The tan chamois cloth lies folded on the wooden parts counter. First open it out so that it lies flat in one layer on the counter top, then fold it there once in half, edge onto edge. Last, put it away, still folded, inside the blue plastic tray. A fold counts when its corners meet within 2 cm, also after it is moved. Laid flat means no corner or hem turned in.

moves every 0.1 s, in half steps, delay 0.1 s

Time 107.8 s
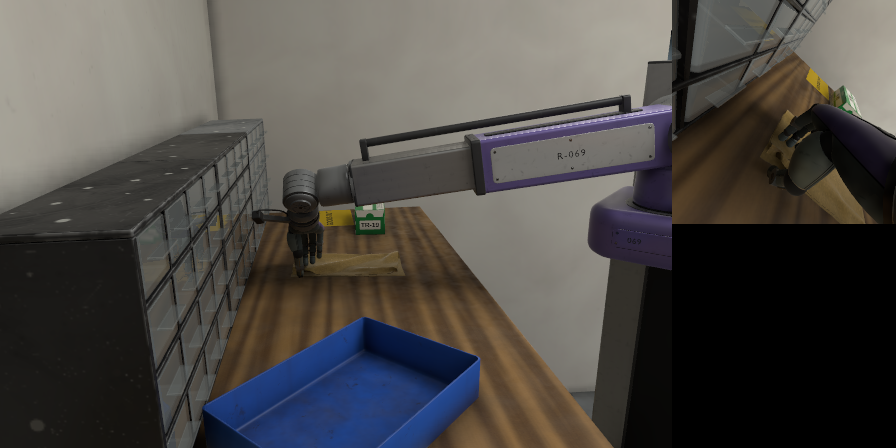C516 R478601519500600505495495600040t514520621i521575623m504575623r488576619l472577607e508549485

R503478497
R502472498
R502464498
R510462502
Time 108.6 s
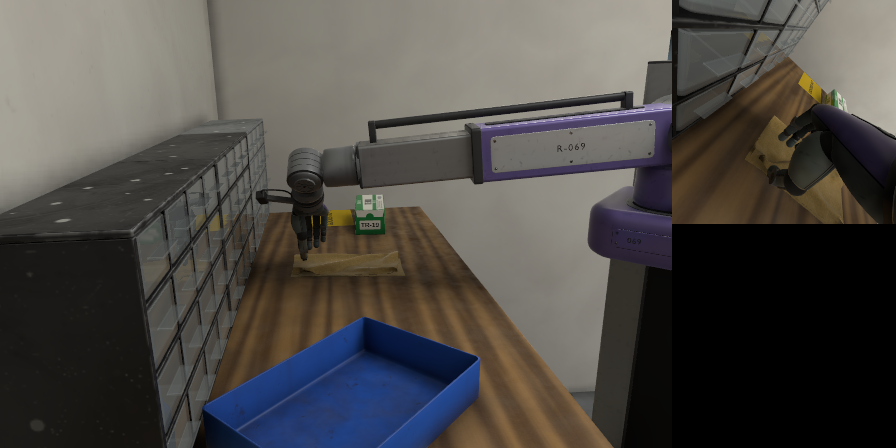C516 R482591519500600505495495600040t514520621i521575623m504575623r488576619l472577607e512540486

R568494534498500500500
R561496532
R550496525
R535498516
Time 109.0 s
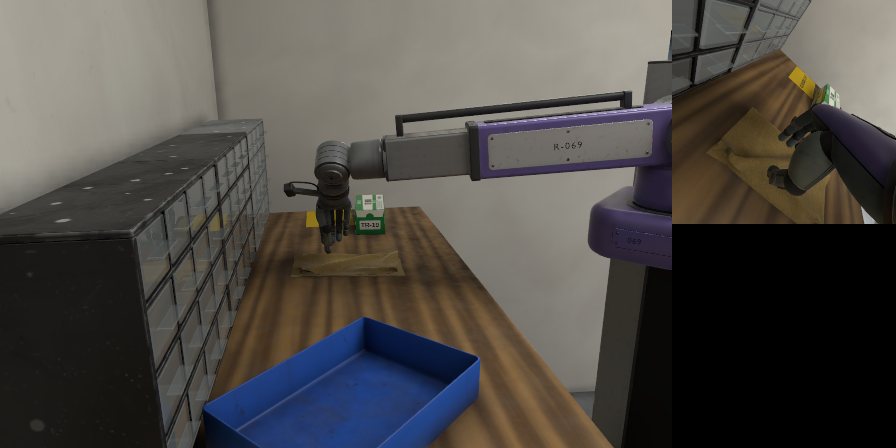C516 R493590524500600504495496600040t514520621i521575623m504575623r488576619l472577607e524538491

hold
hold
hold
R518502500502496492500t501502500m500499500r500499500l501498500
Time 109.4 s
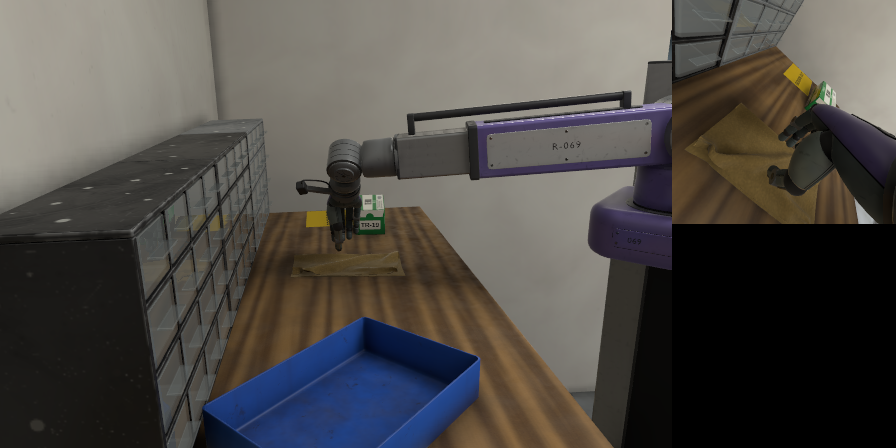C516 R499590527500600504495496600040t514520621i521575623m504575623r488576619l472577607e529538493

R539504500503492484500t501505500i500497500m500495500r500495500l501494500
R562506499504488474500t500508500i500493500m500492500r500492500l500491500
R572508498505486468500t500511500i500490500m500489500r500489500l500492500
R580510497506484464500t500509500i500491500m500495500r500490500l500493500
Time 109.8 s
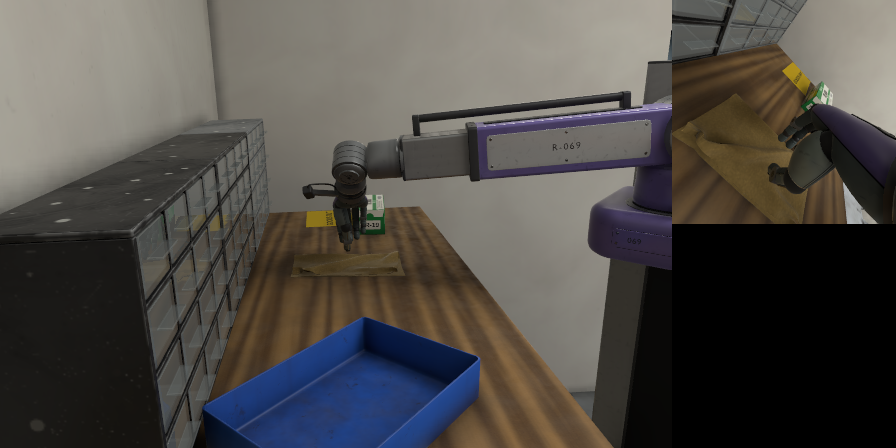C516 R505590527509599505490495599032t515524621i521572623m504571623r488572619l473572607e532539492

R580512497508482465500t500502500i500496500m500495500r500495500l500495500
R575514496507482467500t500502500i500497500m500497500r500497500
R564520498507486471500t500499500i500501500m500499500
R542526497502492480500t501505499i500498500m500499500
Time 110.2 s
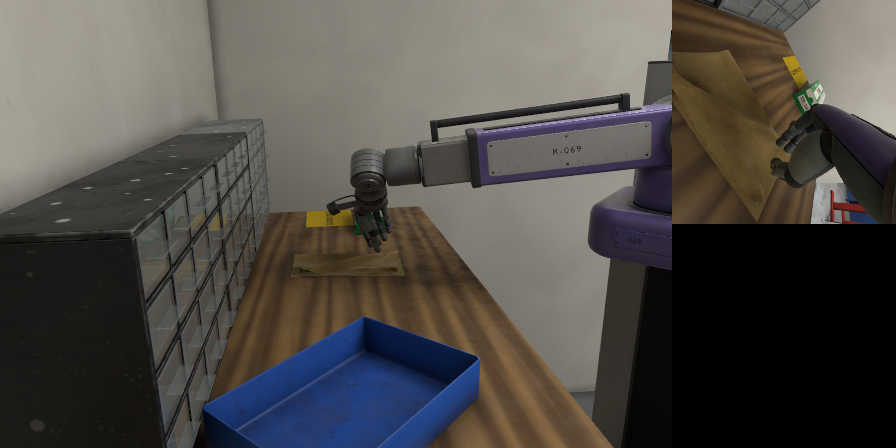C516 R519592527527596511479495598018t515531622i521564623m504564623r488563619l472565607e540542490

R521528498500496490500t500501500m500499500
R506520499t500501500i500499500m500499500
Rt500505499i500497500m500498500
Rt500499501i499500500m501500500
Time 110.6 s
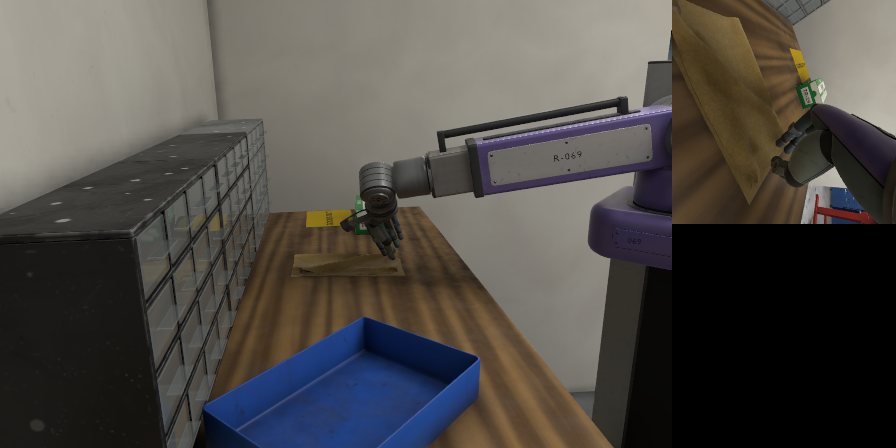C516 R527597526538591515473496596014t515533621i521563623m504562623r488562619l472564607e543547489

Rt500503499i500497499m500499499
Rt500498501i500501500m500501500
R500504498i501500500
R500514498498500500500
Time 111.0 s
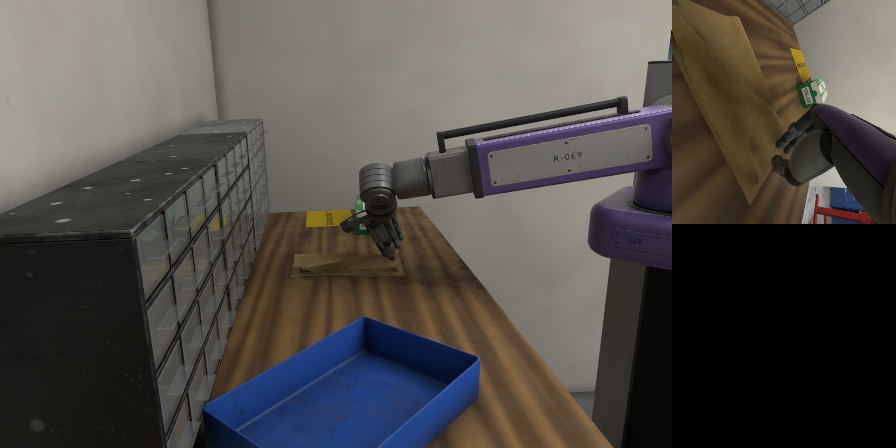C516 R527598527538591515473496596011t515535621i521561622m504561622r488562619l472564607e543547489

R500522500496500499500
R500522500
R500516500i499500500
hold
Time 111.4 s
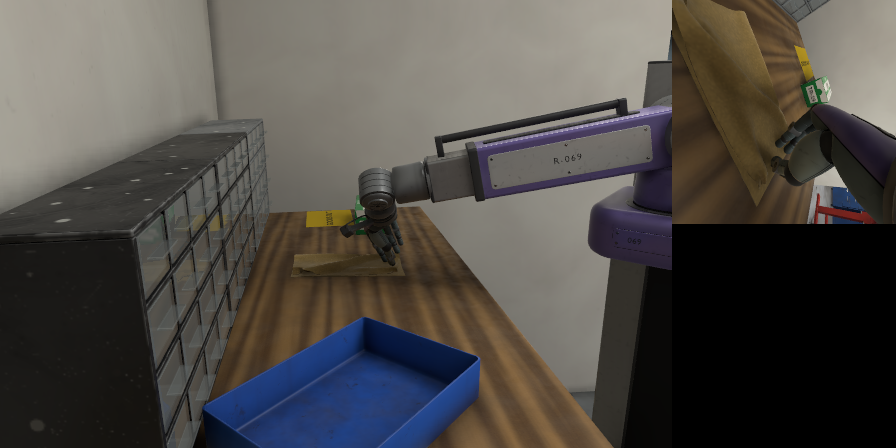C516 R527601526538591513473498596013t515534622i522562623m504562623r488562619l472564607e543549490

hold
hold
R503498495498500500500t500496500i500504500m500504500r500504500l500504500
R504498491t500492500i500508500m500507500r500508500l500507500
R505498489t500489500i500511500m500510500r500509500l500511500
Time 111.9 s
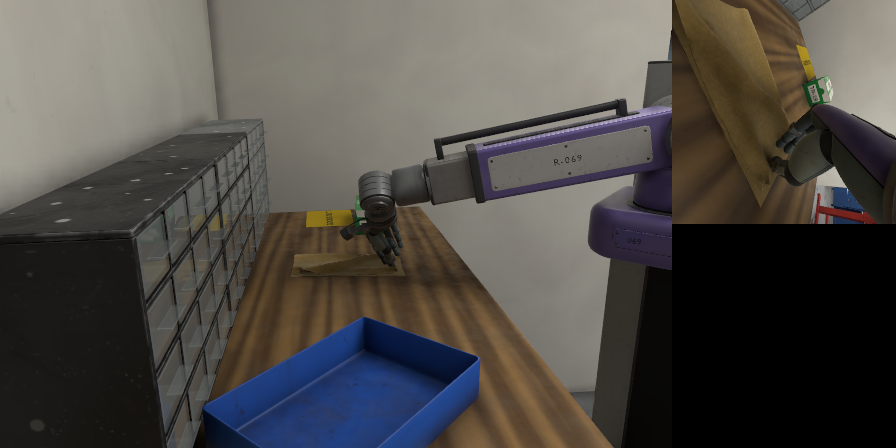C516 R527602526538591513473498596014t515533622i521562623m504563623r488563619l472564607e543550490

R502500490t500488500i500512500m500511500r500510500l500511500
R502500492t500488500i500511500m500512500r500511500l500511499
R502500492t500488500i500511500m500512500r500512500l500511498
R504498493498500500500t500485500i500512500m500512500r500513500l500509498
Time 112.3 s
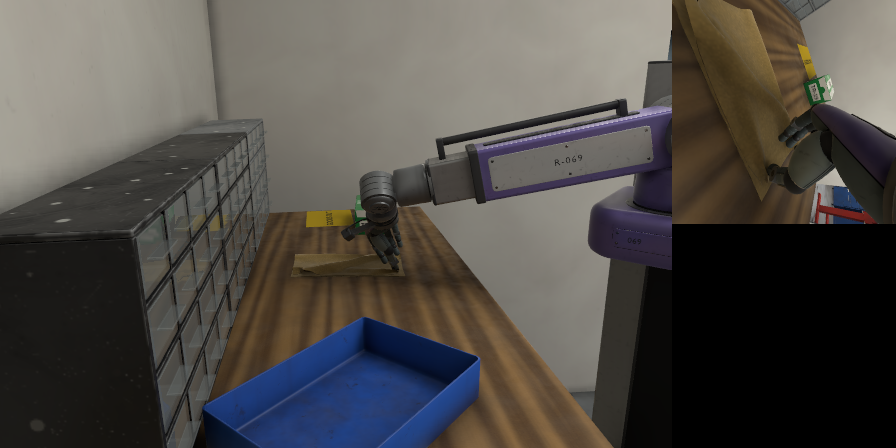C516 R528602524539591512473499596036t515522622i521574623m504573623r488573619l472576607e543550488

R504498493t500485499m500509500r500510500l500508498
R501498494t500488499i500506500l500505498
R502500492t500497500
R502500492t500499500i500497500m500499500r500499500l500501500
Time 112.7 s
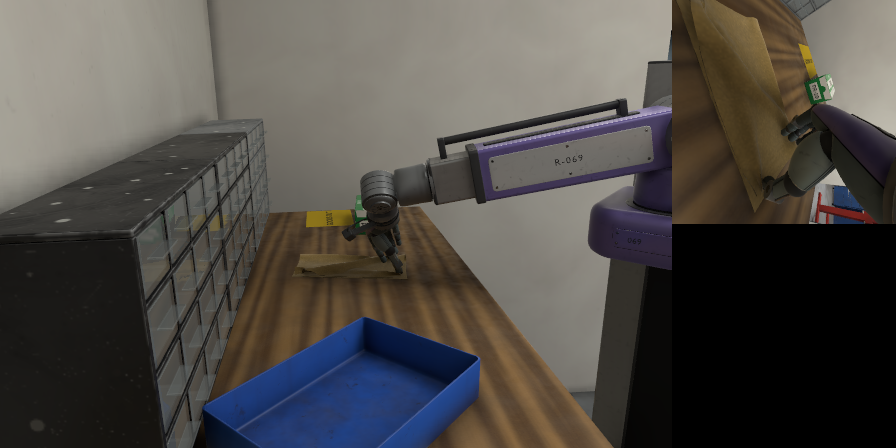C516 R528602523539591511473499596066t515506622i521586623m504587623r488587619l472587605e544550487

R504500493t500506501i500494501m500498500r500496500l500497501
R504498493t501511501i500491501m500496500r500493500l500494502
R504498493t501515500i500491500m500495500r500493500l500494502
R502500492t501510500l500495501
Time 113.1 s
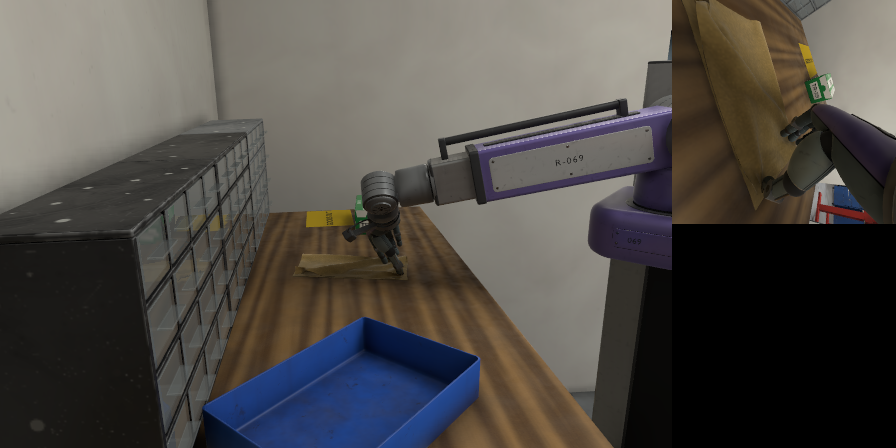C516 R528602522539592511473499596062t515508622i521583623m504586623r488585619l472586605e544550486

R502500492t500502500i500497500r500496500l500496501
Rt500501500i500496500m500495500r500495500l500495501
Rt500499500i500497500r500493500l501493501
Ri500496499m500494499r500492500l501492501
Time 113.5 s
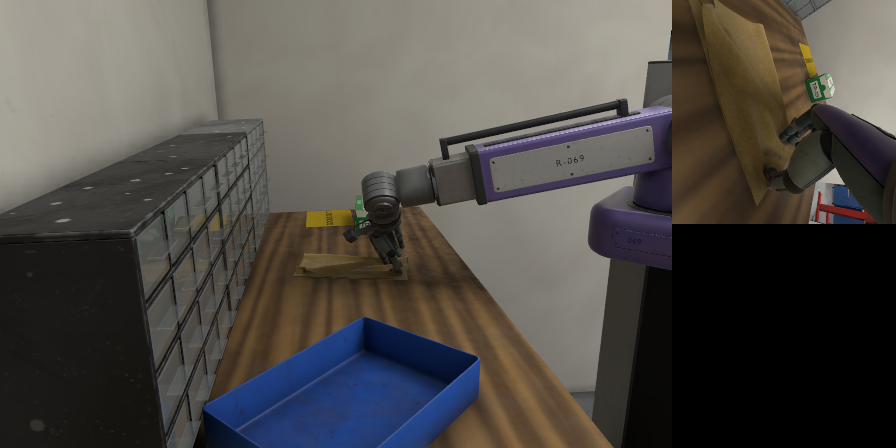C516 R529602520539591511473499596048t515517622i521577623m504582623r488579619l472580607e544550485

Rt500500499i500497500m500496500r500493500l500493501
Rm500497500r500495500
Rl500498500
Ri500498499m500498500r500498500l500498500
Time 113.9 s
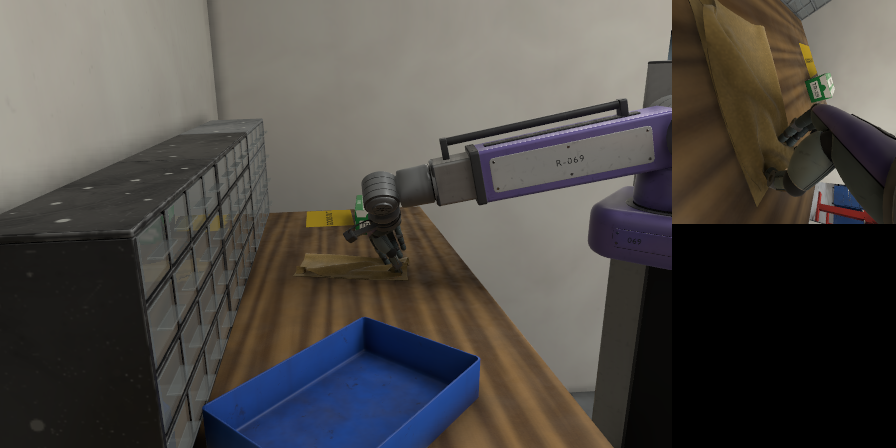C516 R529602520539591511473499596042t516517622i520573623m504576623r488570620l472571608e544550485

Rr500498500
hold
Rl500499500
hold
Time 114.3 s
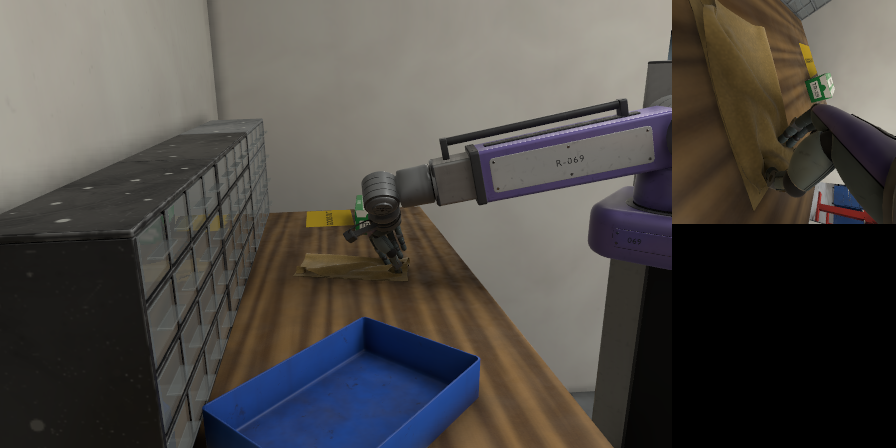C516 R529602520539591511473499596040t516517621i520571622m504574623r488567619l472569608e544550485

R500500498i501501500r500501500l500501500
R500502498500500498500t499501501i501503501m500502501r500506500l500506500
Ri500505501m500503501r500509500l500509499
Ri500505500m500503500r500509500l500509499
Ri500506500
Ri501505500
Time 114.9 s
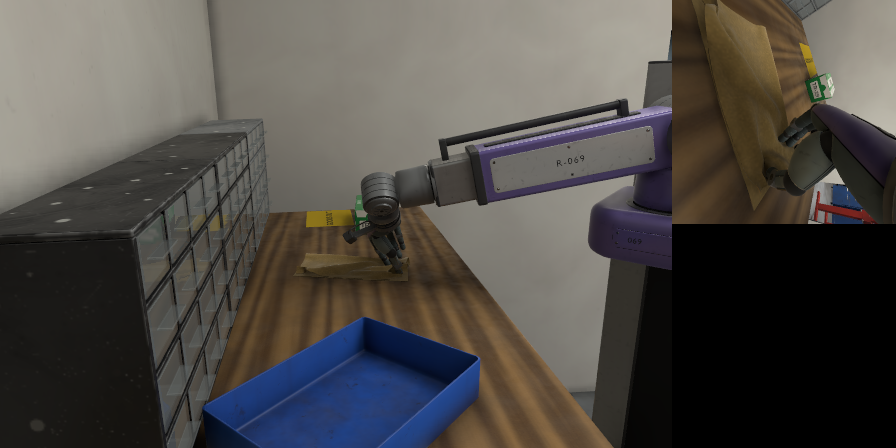C516 R529602520539591512473499596042t515518622i521573623m504576623r488574620l472576608e544550485

Ri501505500
hold
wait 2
Rt501498499i500505500m500503500r500503500l500502499
Rt501493499i500509500m500506500r500506500l500505499
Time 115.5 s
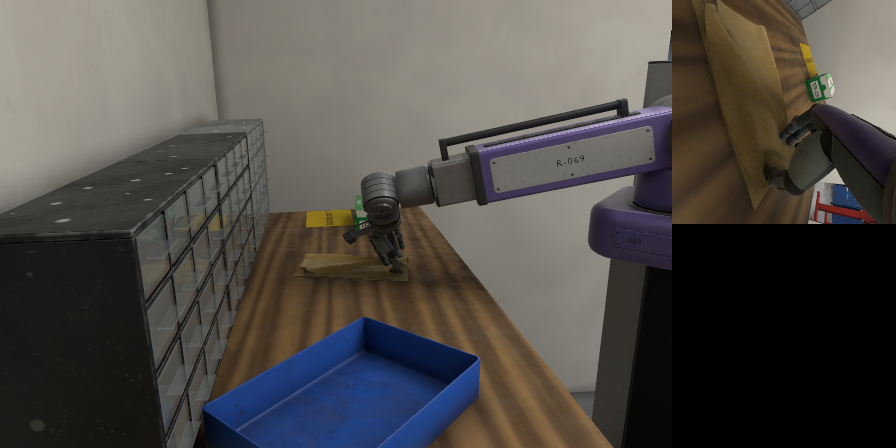C516 R529602520539591512473499596045t515518622i521578623m504577623r488578620l472579607e544550485

Rt501488499i500512500m500509500r500509500l500508498
Rt500486500i500514499m500511500r500511500l500509498
Rt500484499i501516497m500511500r500511500l500510497
Rt500485499i501515496m500510500r500509500l500508497
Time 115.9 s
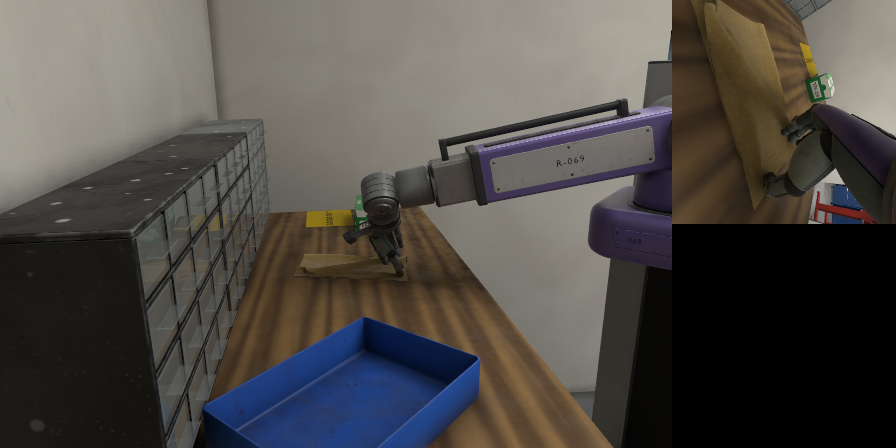C516 R529602520539591512473499596064t515508621i521589623m504586623r488586620l472587605e544550485

Rt500487499m500506500
Ri500501500
Rt500505502i500497501m500497500r500498500l500499501
Rt500519502i499490503m500494500r500496500l500497501
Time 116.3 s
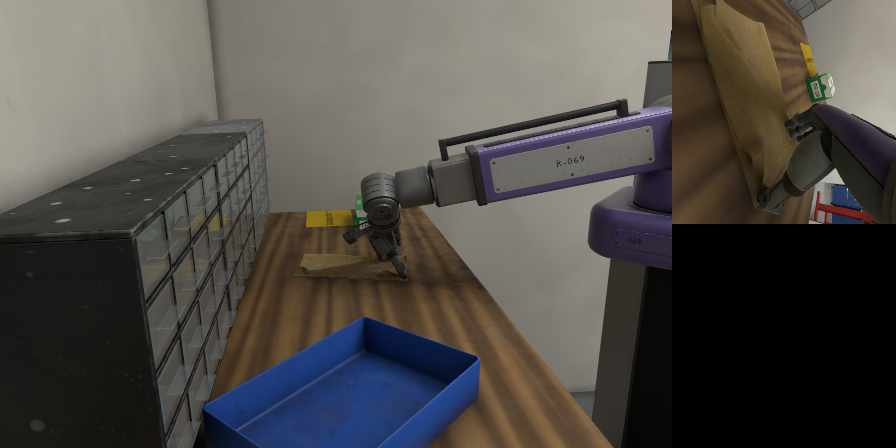C516 R529602520540591512473500596090t515494621i522603619m504595623r488595620l472594602e544550485

Rt501532501i499486503m500491500
Rt502532498i499485503m500491500
Rt502519498m500493500r500496500l500497501
Rt501505499m500494500r500493500l500494502
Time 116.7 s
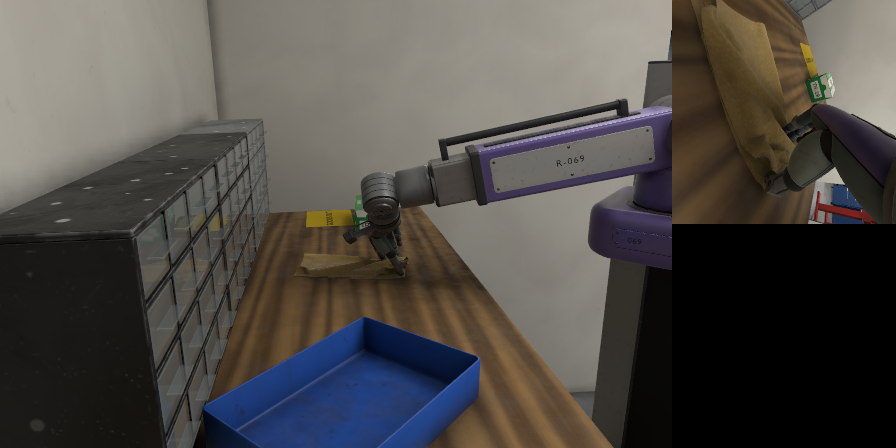C516 R529602520540591511473500596062t514513623i521591622m504588623r488591620l472592603e544550485

Rt500494500i500498500r500492500l500492503
Rt499491501i501500500r500493500
Rt499492500m500498499r500494500l501495501
Rm500498500r500495500l501496501
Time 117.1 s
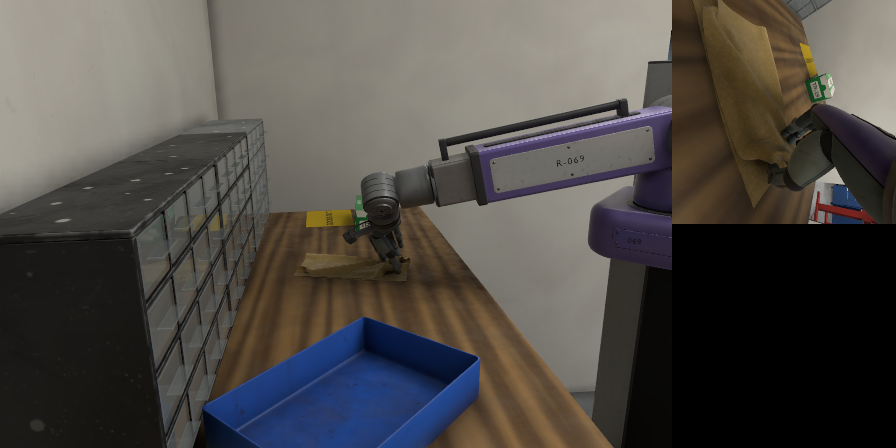C516 R529602520539591512473499596047t516521621i520585623m504581623r488583620l472584606e544550485

Rt500496500
Rr500497500l500498501
Rm500499500l500498500
hold
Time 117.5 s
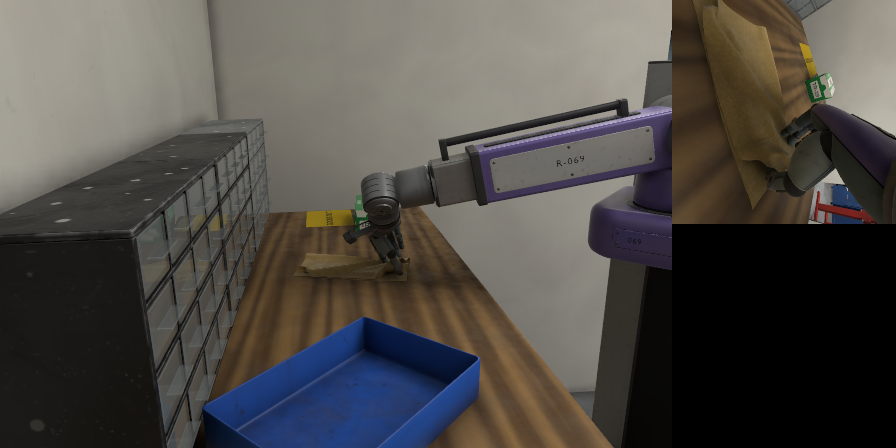C516 R529602520539591512473499596052t515516622i521586623m504579623r488579620l473580607e544550485

Rt500499500l500499500
R500494500
R500486500t500498500
R502476500
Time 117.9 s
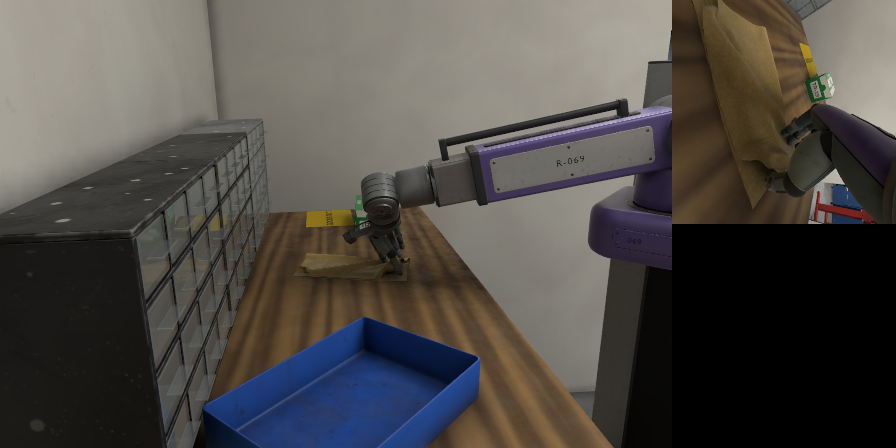C516 R529602520539591512473499596052t515515622i521585623m504579623r488577620l473579607e544550485

R502468500t500496500i500499500m500506500r500507500l500506499
R502472498t500494500i500502499m500509500r500511500l500509498
R500482498t500491500i500506499m500512500r500513500l500512497
Rt500489500i500509498m500512500r500513500l500511496
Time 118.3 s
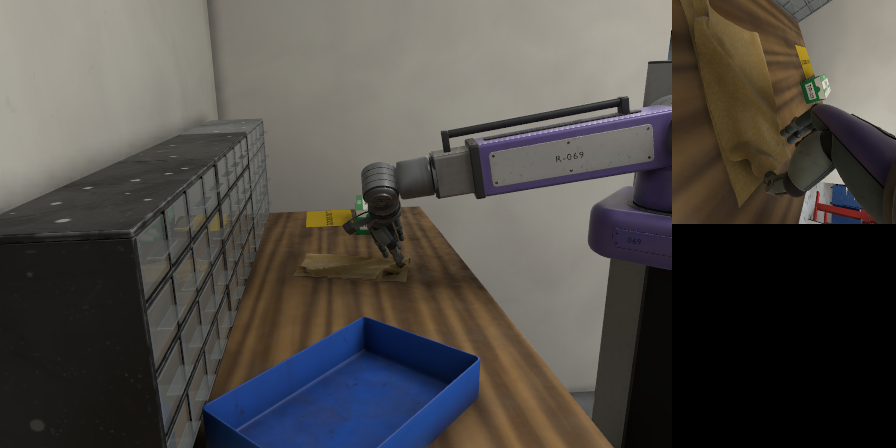C516 R529597520539591511473499596058t515511622i521585623m504583623r488583620l472583606e544546485

Ri500508499
hold
hold
R505498495500512500500t500501500i500491501m500498500r500500499l500499501
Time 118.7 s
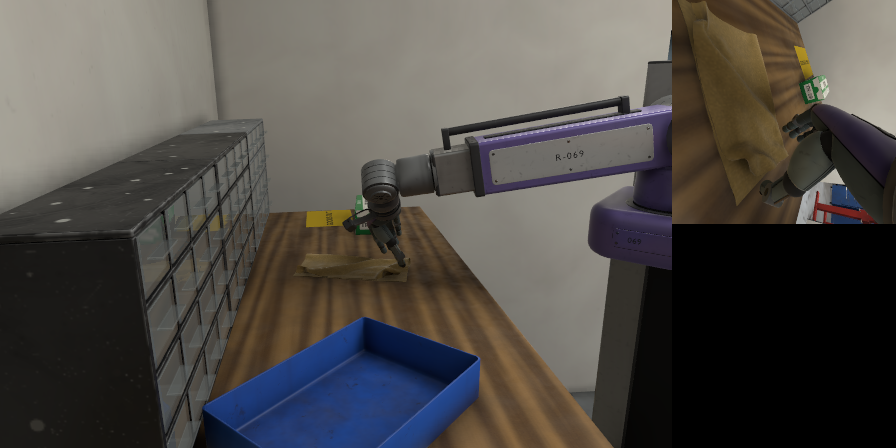C516 R529596520540591512473500596079t515501622i521595622m504594623r488595620l472594602e544545485

R511496488500526500500t500505500i500489501m500494500r500496500l500495502
R514494485498534500500t500509500i500490501m500491500r500492500l500493503
R516492483498536500500t500511500i500492500m500489500r500490500l500491503
R516492485500534500500t500510500i500492500m500489500r500489500l500490503
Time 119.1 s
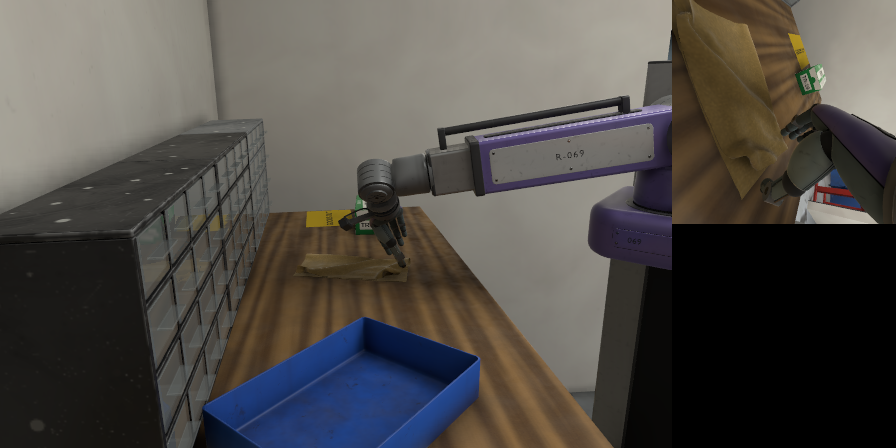C516 R530596518541591506486500599068t515504622i521585623m504590623r488592620l472590604e542545485

R514492485500532500500t500508500i500490500m500489500r500489500l500490502
R508494492500520500500t500506500i500489500m500489500r500489500l500490502
Rt500505500m500488500r500489500l500490501
Rt500506500i500496500m500495500r500493500l500492501
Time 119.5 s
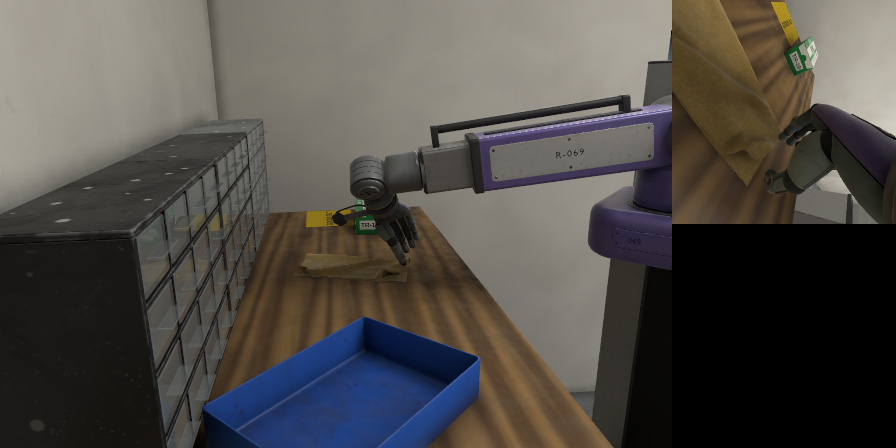C516 R533595515541591498505500600048t515514622i521576623m504578623r488580620l472579607e539544485

Rt500507500i500497500m500495500r500494500
Rt500508500m500498500r500496500
Rt500500499m500497500
Rt501511497i500492499m500496499
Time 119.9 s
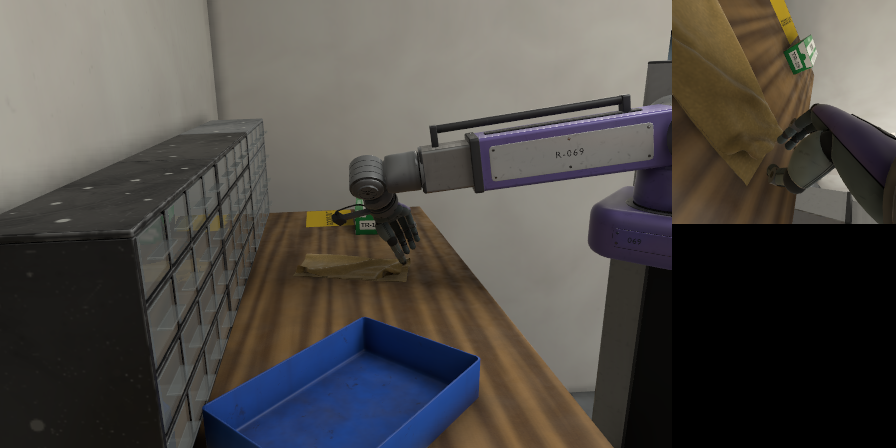C516 R533594515541591497507500600031t516523622i521569623m504569623r488570620l472570608e539544485

Rt499501500i500499500m501500500
Rt500504500m500500499
Rt500510498i500497499m500498499
Rt500500501i500502500m500501500
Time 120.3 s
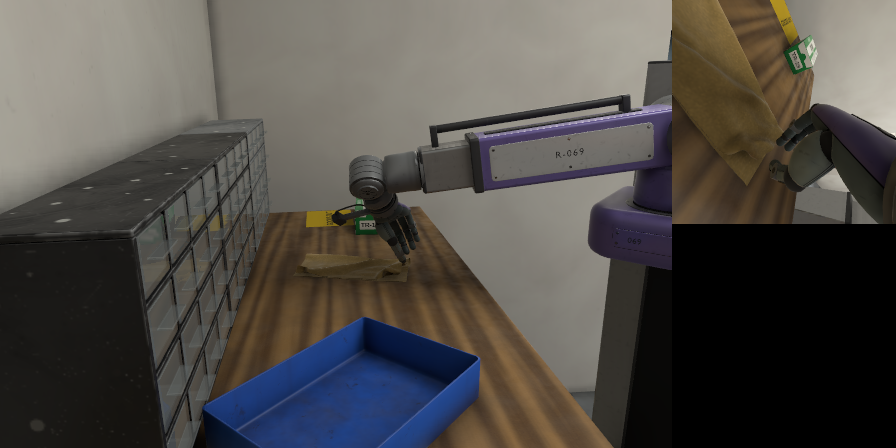C516 R533594515541591497507500600024t515527621i521566623m504567623r488569620l472570608e539544485

Rt500503500i500499500m500499500
Rt499494502i500504501m500502501
hold
hold
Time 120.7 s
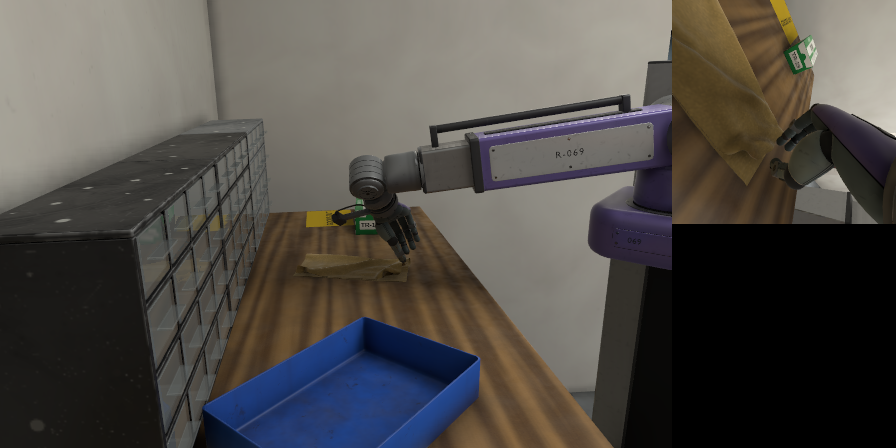C516 R533594515541591497507500600021t515530621i521566623m504566622r488569620l472570608e539544485

R494504490503490503500t500503500i500498500m500497500r500496500l500499500
R487508483507480504500t500503499i500499500m500499500l500496500
R484512478511472507500t501513496i500494499m500497499r500496500
R486514480511470507500t500502500i500498500m500498500l501500500
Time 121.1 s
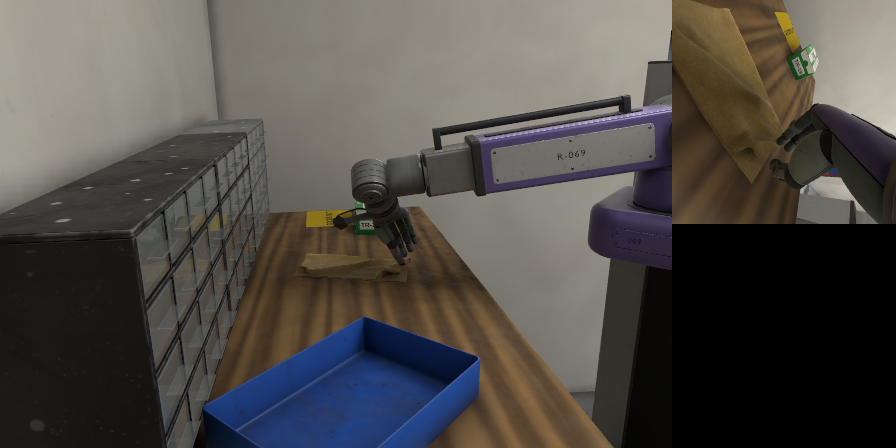C516 R532595514540592502501498600021t515530622i521566623m504566623r488566620l472569608e540545483

R493520486509478504500t500504499i500497499l500499500
R495524493505486503500t501510497i500494499m500496499l500499500
R498524498t500497501i500500501m500499500l500499500
R500522500t500502500i500499500m500499500r500497500l500497500
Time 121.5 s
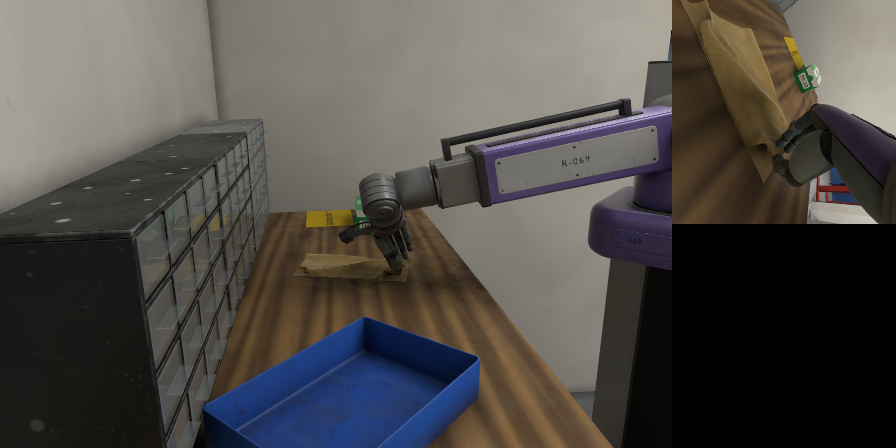C516 R529600512536592513485492599007t516539619i521561622m504562622r488564620l472567608e543549477

R500512500500500500500t499492503i500503501m500502501r500500499l500499500
Rr500501500
hold
Rr500501500
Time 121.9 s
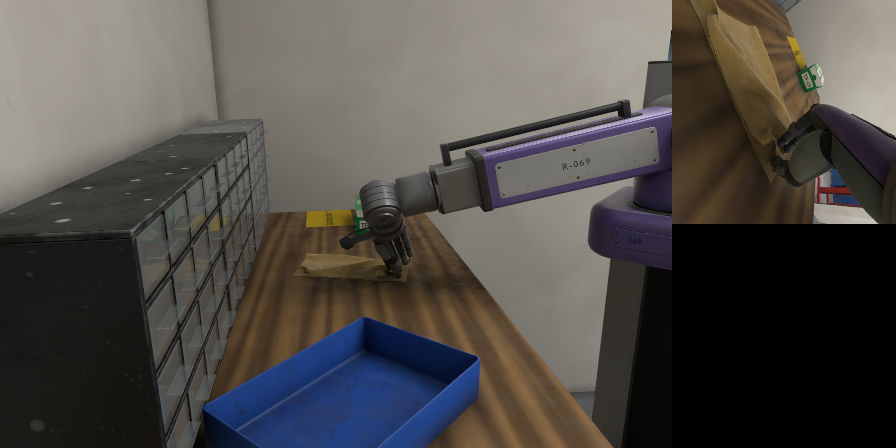C516 R529602512536592514485491598015t515533622i521563623m504564623r488564619l472565608e544551477

hold
Rt500504500i500496499m500496500r500496500l500494500
R500498500498500500500t500505500i500495499m500495500l500492500
Rm500495500r500496500l500492499
R502500500500500500500t500504500i500499500m500495500r500495500l501493499
R502500500504500501500t500504500m500495500r500495500
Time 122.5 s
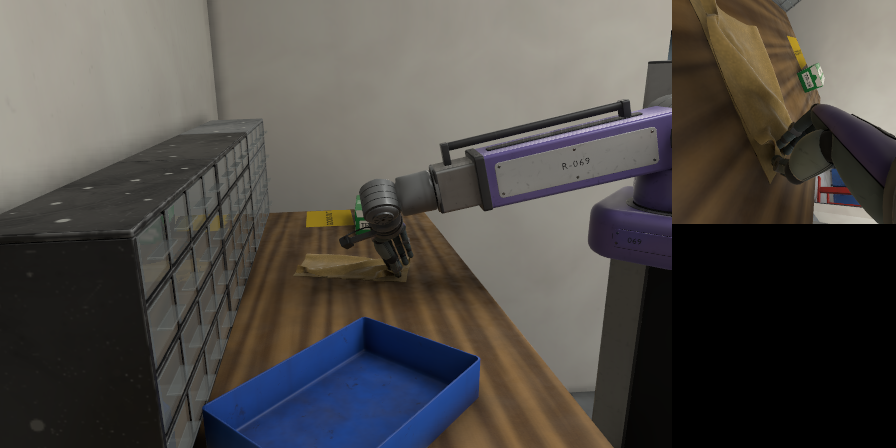C516 R529602512536593513485492599008t515536622i521559622m504559623r488561619l472558608e543551477

R500500500506500501500t500504500m500495500r500495500
R500498500t500504500i500497499m500495500r500495500l500498500
R500498500504500501500t500504500i500495499m500495500r500495500l500496499
Rt500505500i500496499m500495500r500495500
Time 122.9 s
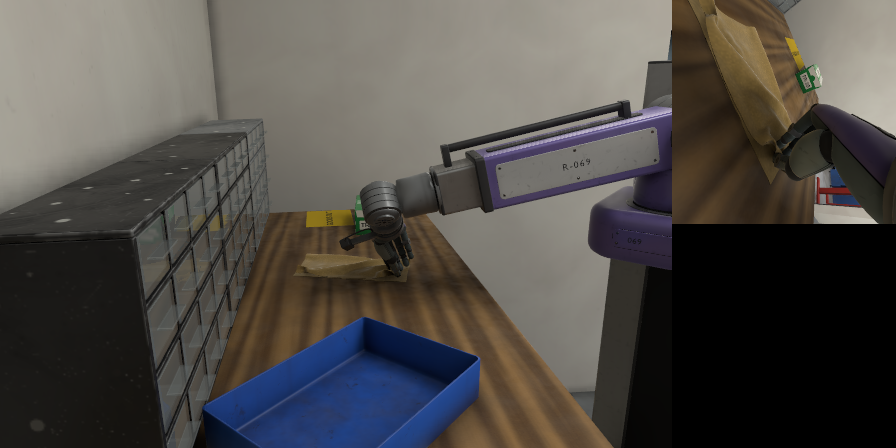C516 R529602512535592515485490598001t515540622i521559622m504554623r488555619l473554607e544552476

R500500500t500505500i500501501m500495500r500495500
Rt500507499i500499499r500496500
Ri500495499
Ri500497499
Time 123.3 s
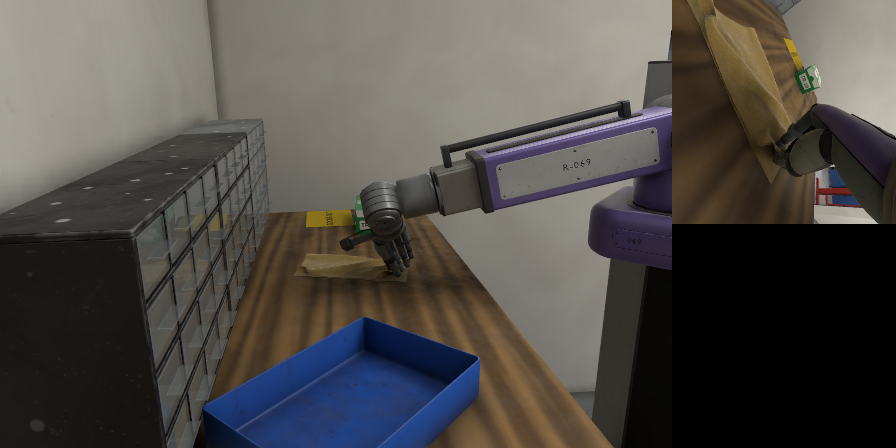C516 R529602512535592516485489598000t515541623i521558622m504550624r488549620l473550606e544552476

Ri500501501
Ri499500500
Ri499496499
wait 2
Rt501503498i500499500
Rt501508496i500498499m500496498
hold
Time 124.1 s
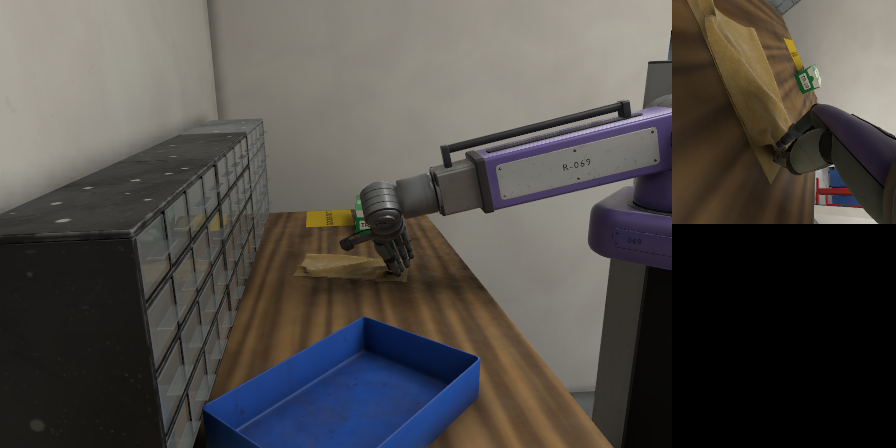C516 R529602512535592516485489598000t515542624i521558622m504549624r488548620l473550606e544552476

Rt501508497
R502492500498504500500
R502482502494512499500
R502472502490518500500
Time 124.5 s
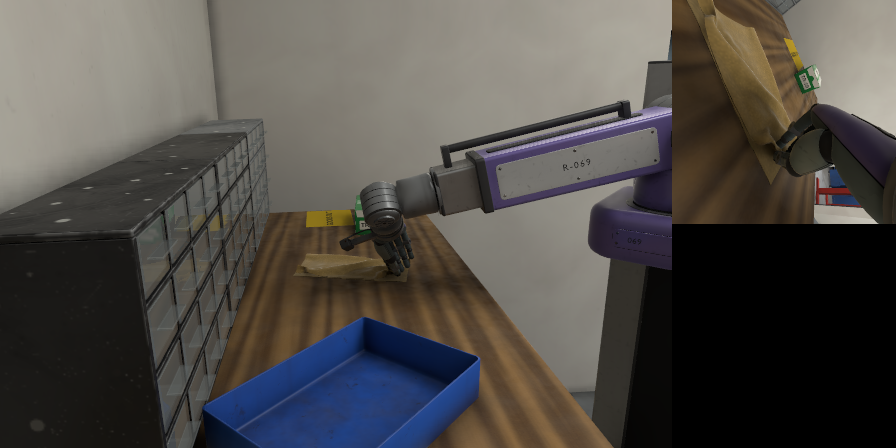C516 R529602512535592516485489598000t515543623i521559622m503548624r488548620l473550606e544551476

R502468500490522500500
R504468499490522500500
R505470495490524498500
R508478492490518498500
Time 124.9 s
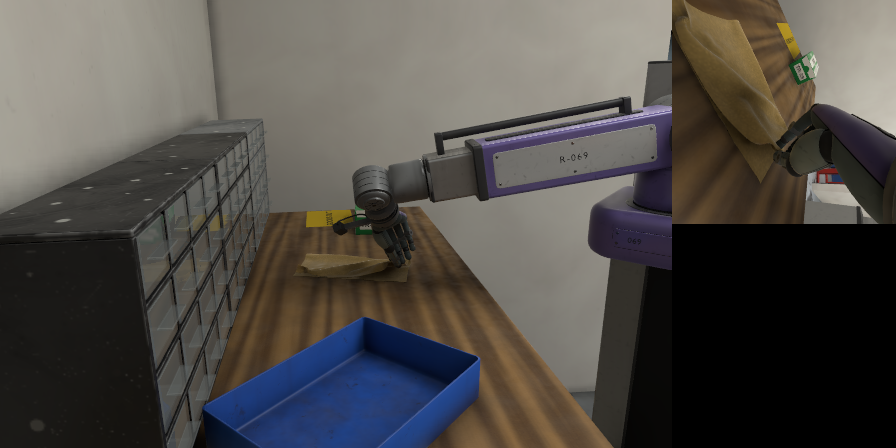C516 R530597512537593506497495600000t515543623i521559622m503548624r488548620l473550606e540545480

R507490485494512499500
R507496487
Rt501508497
hold
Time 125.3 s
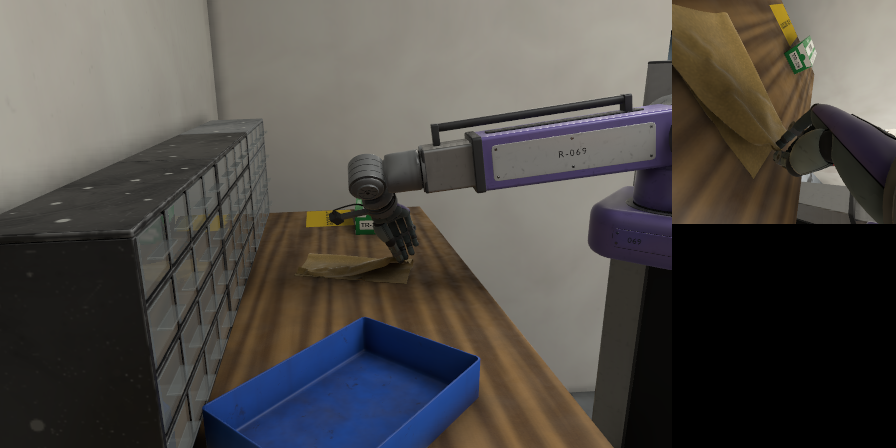C516 R531594509537593497508500600000t515543623i521559622m503548624r488548620l473550606e538542480

hold
Ri500496499
hold
R501506494498504500500
R502516490498510498500t501509497
R501524486499512496500
R501526486499514496500
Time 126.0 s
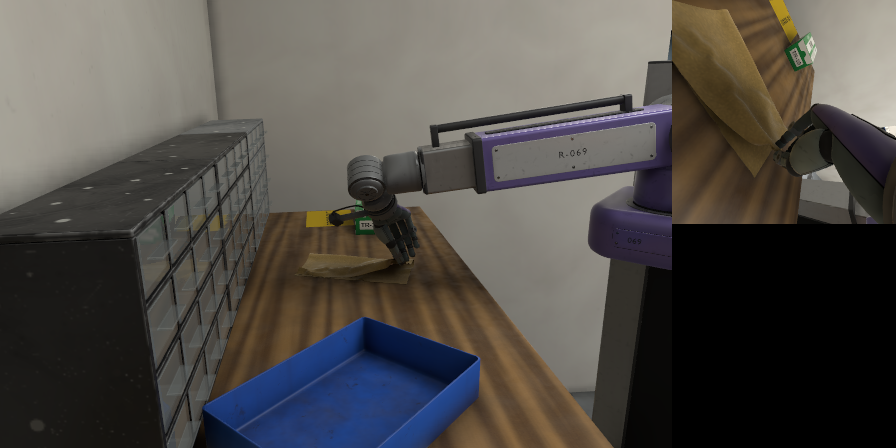C516 R531595508538592496511500599000t515543623i521559622m503548624r488548620l473550606e538543480

R501524488499512496500
R502524490
R502516492500504500500t501509496
hold
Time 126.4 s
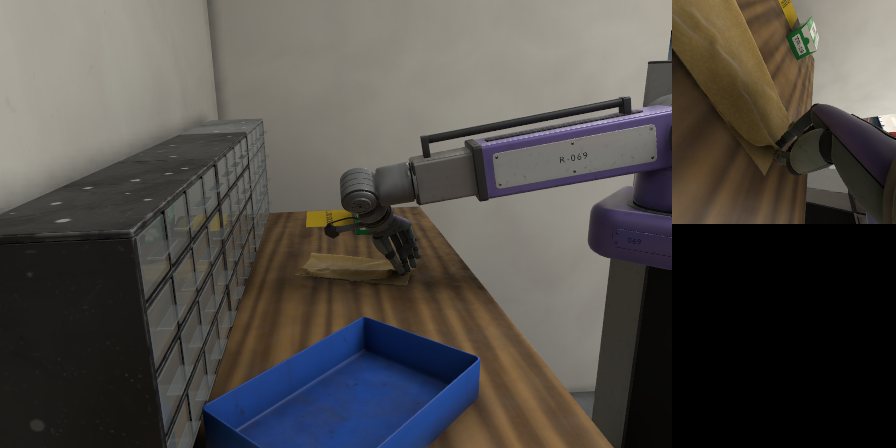C516 R531600506540591492518500598000t515544623i521559622m503548624r488548620l473550606e534548480

hold
Ri499495499
Rt501510496
Rt501508496i499496499r500501500
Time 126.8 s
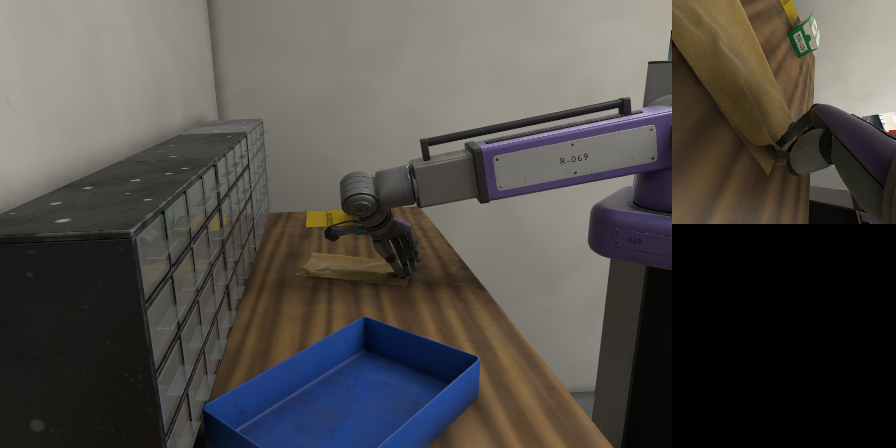C516 R531601505539592492519500598000t515544623i521559622m503548624r488548620l473550606e534549480

Rt501499499i500502500m500507501r499509502l498508502
Rt500484500i500511501m499521502r499521502l498516502
Rt500478500i500515501m500522500r499522500l500524501
Rt500478500i500514501m501519499r501519498
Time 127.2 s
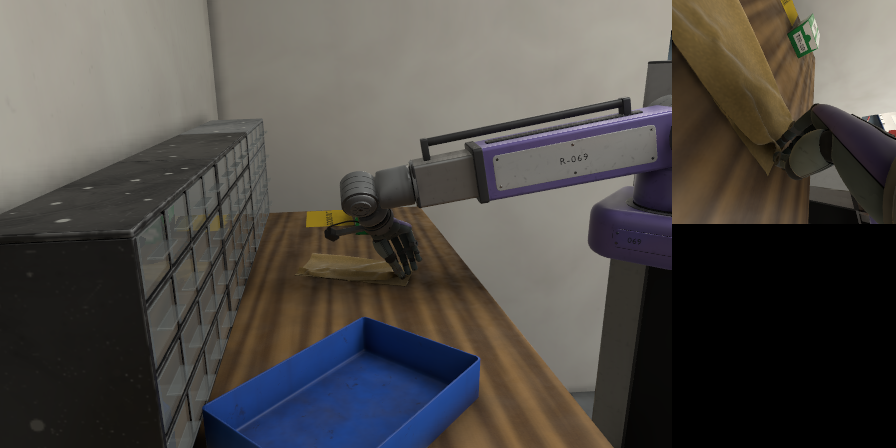C516 R531601505539592492519500598010t515537622i521565623m503560625r487561622l471561608e534549480

Rt500487500i500507500m501510498r501510498
Rr501506499l501505499
Rr500502500
hold
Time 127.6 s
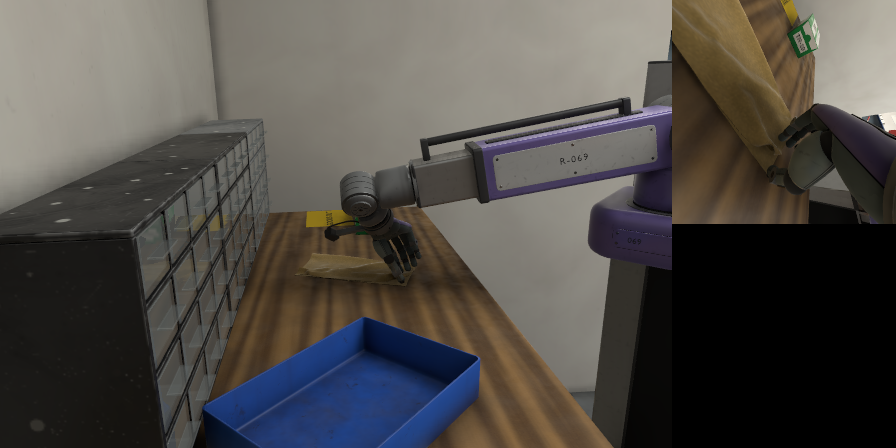C516 R531601505539592492519500598040t515520622i521575623m504574623r488575619l472576608e534549480

Rl500501500
hold
R500500498
hold
R499498496
R499496496
R499492494
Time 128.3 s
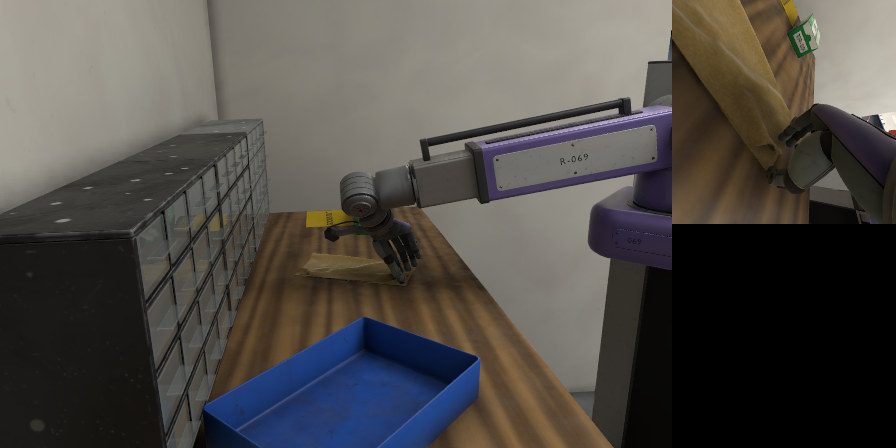C516 R531601505539592492519500598040t515519622i521575623m504575623r487575620l472577607e534549479

R501488496
R501484496
R500478498
R500468498
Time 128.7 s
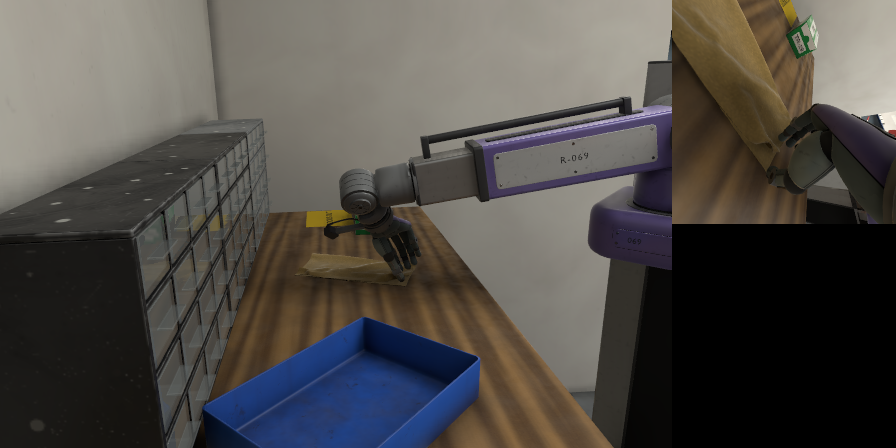C516 R531599504539592492519500598040t515519622i521575623m504575623r487575620l472577607e534547479

R500464502
R494466507
R489472512
R489478514
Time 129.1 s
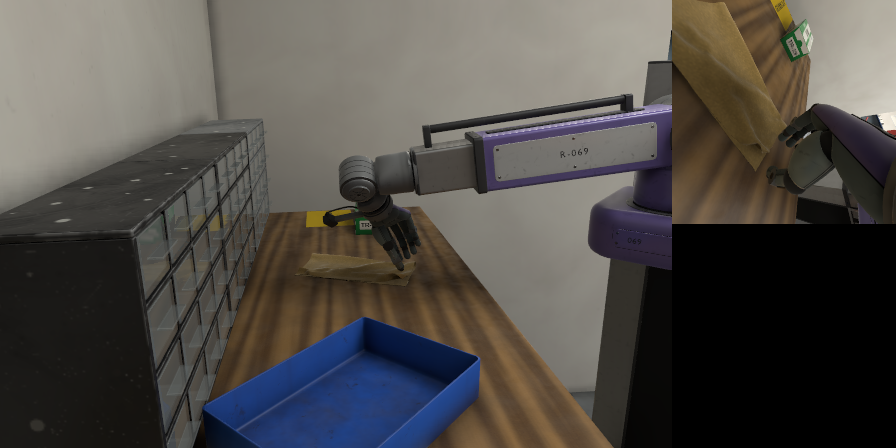C516 R531593505539592492519500598040t515519622i521575623m504575623r487575620l472577607e534542479

R490482510
R495490505
hold
hold
